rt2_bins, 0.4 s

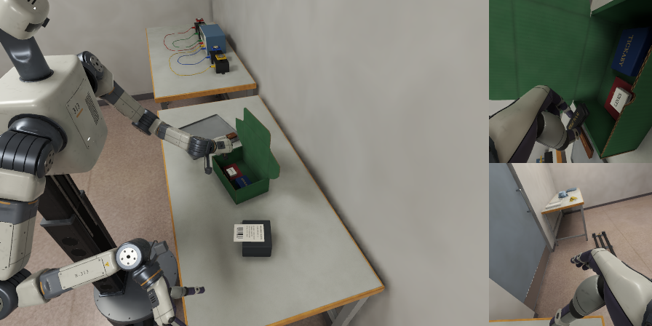R 439 -495 1045, 76 -7 -64, -9 -100 0, 96, tips 15 -12 123, 21 106 124, 4 106 125, -13 107 122, -28 104 102. L 535 241 940, -2 66 -75, -99 -13 -9, 9, tips 15 -30 124, 15 -64 124, 7 -45 63, -10 -43 56, -22 -42 51. Base. Camera 529 -755 1807, 7 72 -69, 99 -10 0

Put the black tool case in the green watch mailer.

0 128 128 128 128 128 128 0 128 128 128 128 128 128 128 128 128 128 128 128 128 128 128 150 111 116 116 140 168 255 128 128 128 128 128 128 128 128 128 128 128 128 128 128 128 128 128 128
